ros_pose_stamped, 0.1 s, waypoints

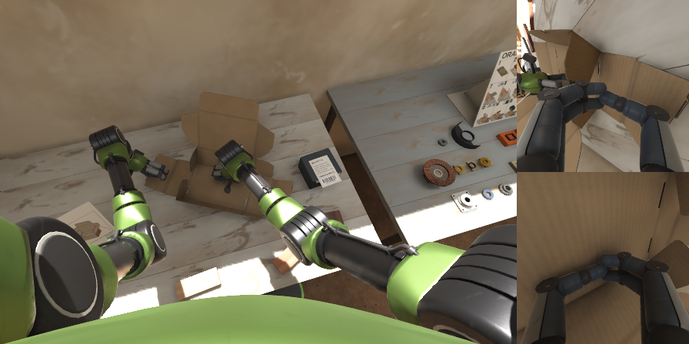R 507 152 5, 17 52 -84, 14 83 54, 0, tips 0 -4 128, 12 4 131, -12 4 131. L 474 348 70, -12 -66 -74, 17 72 -67, 0, tips 0 4 129, 12 -4 131, -12 -4 131. Base. Camera 92 -1 902, 44 1 -90, 2 -100 0
right_pose: {position: {x: 0.5074, y: 0.1517, z: 0.0051}, orientation: {x: 0.090, y: 0.954, z: 0.277, w: 0.065}}
right_gripper: {position: 0.0000}
right_thumb: {thumb_x: 0.0000, thumb_y: -0.0036, thumb_z: 0.1276}
right_index: {index_x: 0.0115, index_y: 0.0042, index_z: 0.1310}
right_middle: {middle_x: -0.0115, middle_y: 0.0043, middle_z: 0.1306}
left_pose: {position: {x: 0.4737, y: 0.3480, z: 0.0697}, orientation: {x: -0.103, y: -0.928, z: 0.357, w: 0.026}}
left_gripper: {position: 0.0000}
left_thumb: {thumb_x: 0.0000, thumb_y: 0.0043, thumb_z: 0.1291}
left_index: {index_x: 0.0115, index_y: -0.0039, index_z: 0.1308}
left_middle: {middle_x: -0.0115, middle_y: -0.0042, middle_z: 0.1306}
base: {forward: 0.0000, left: 0.0000, turn_left: 0.000}

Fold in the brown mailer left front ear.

right_pose: {position: {x: 0.5028, y: 0.1705, z: -0.0064}, orientation: {x: 0.088, y: 0.949, z: 0.295, w: 0.065}}
right_thumb: {thumb_x: 0.0000, thumb_y: -0.0045, thumb_z: 0.1279}
right_index: {index_x: 0.0115, index_y: 0.0034, index_z: 0.1300}
right_middle: {middle_x: -0.0115, middle_y: 0.0035, middle_z: 0.1304}
left_pose: {position: {x: 0.4729, y: 0.3629, z: 0.0901}, orientation: {x: -0.103, y: -0.927, z: 0.358, w: 0.027}}
left_thumb: {thumb_x: 0.0000, thumb_y: 0.0041, thumb_z: 0.1293}
left_index: {index_x: 0.0115, index_y: -0.0029, index_z: 0.1302}
left_middle: {middle_x: -0.0115, middle_y: -0.0044, middle_z: 0.1298}
base: {forward: 0.0000, left: -0.0001, turn_left: 0.000}
